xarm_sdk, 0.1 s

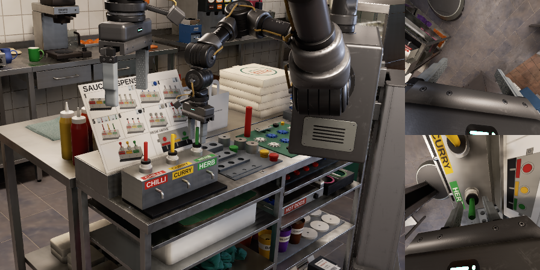R 487 -237 164, 0 0 -100, 87 -49 0, 45. L 387 501 523, 0 0 -100, 0 100 0, 110. Base. Camera 23 1252 746, 27 -90 -34, -95 -30 3
right.set_servo_cartesian([486.6, -237.2, 164.4, 179.9, -0.3, 60.9])
right.set_gripper_position(348)
left.set_servo_cartesian([387.2, 500.7, 523.0, -180.0, 0.0, 180.0])
left.set_gripper_position(850)
base.move(0.0, 0.0, 0.0)

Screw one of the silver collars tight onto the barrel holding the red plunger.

right.set_servo_cartesian([481.0, -246.4, 209.9, 179.9, -0.2, 60.9])
right.set_gripper_position(372)
left.set_servo_cartesian([386.7, 500.9, 523.0, -180.0, 0.0, 179.9])
